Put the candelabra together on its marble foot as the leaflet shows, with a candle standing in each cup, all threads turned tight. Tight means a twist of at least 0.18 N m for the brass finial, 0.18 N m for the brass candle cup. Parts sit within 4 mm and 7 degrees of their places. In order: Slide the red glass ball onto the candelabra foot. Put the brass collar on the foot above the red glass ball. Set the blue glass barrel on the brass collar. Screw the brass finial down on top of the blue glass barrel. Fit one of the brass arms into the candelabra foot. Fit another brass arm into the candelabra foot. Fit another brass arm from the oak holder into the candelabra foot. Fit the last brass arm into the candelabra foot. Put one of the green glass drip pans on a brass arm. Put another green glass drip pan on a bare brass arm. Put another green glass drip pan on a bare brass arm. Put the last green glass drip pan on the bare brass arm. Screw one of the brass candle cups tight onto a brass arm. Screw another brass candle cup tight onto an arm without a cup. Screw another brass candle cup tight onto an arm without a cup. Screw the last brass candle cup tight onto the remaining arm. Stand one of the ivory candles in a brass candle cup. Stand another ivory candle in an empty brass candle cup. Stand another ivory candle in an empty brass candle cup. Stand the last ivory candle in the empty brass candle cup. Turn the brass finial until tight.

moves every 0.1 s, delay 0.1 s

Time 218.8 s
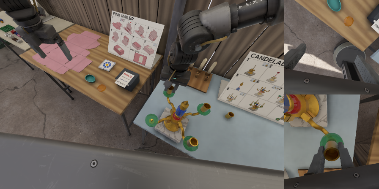C557 R534619334500600500406499533029e585517318 L409586353500600500599500488110e378501301

R500502499500547500500
R500502499500562500500
R500502499500566500500e504509503
R500502500501567500500
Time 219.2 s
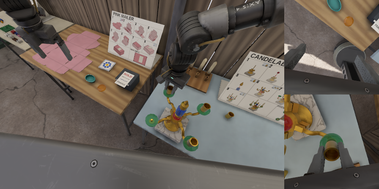C557 R534620334501600500440501580029e586520319 L409586353500600500599500488110e378501301

R500502500501566501500
R500502500502567501500
R500502500502567501500e506509501
R500502500501567500500
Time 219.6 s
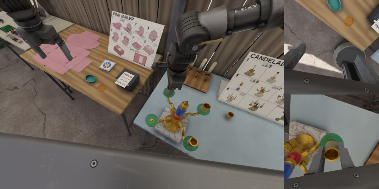C557 R534620334501600499523501597029e587524320 L409586353500600500599500488110e378501302

R501502500501567500500
R501502500501567500500
R501502500501567500500
R501502499500566500500e501500500
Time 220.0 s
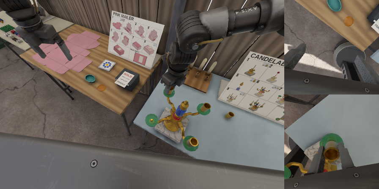C557 R534620334500600500589500545029e589527321 L409586353500600500599500488110e378501301

R501501499500568500500e499495499
R501501499500568500500
R501501499500567500500
R501502499500566500500e502501500
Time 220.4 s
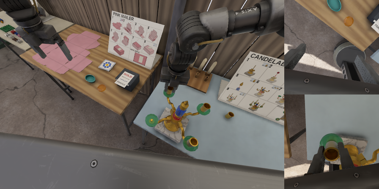C557 R535620334500600500592500461029e589528321 L409586353500600500599500488110e378501302

R501502499501567500500e500496499
R500502499501567500500
R500502499501567500500
R500502499501567501500e502502500
